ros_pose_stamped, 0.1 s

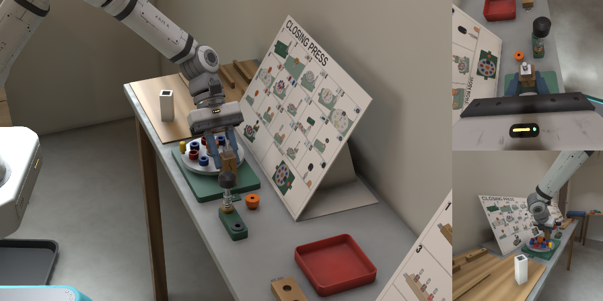R 640 -63 66, 26 -66 -71, -93 -37 0, 29. Camera 666 -1383 991, -2 83 -56, 100 1 -2
pose: {position: {x: 0.6403, y: -0.0626, z: 0.0657}, orientation: {x: 0.764, y: -0.520, z: 0.316, w: 0.215}}
gripper: {position: 0.0294}

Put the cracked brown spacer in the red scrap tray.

pose: {position: {x: 0.6406, y: -0.0625, z: 0.0824}, orientation: {x: 0.764, y: -0.520, z: 0.316, w: 0.216}}
gripper: {position: 0.0000}
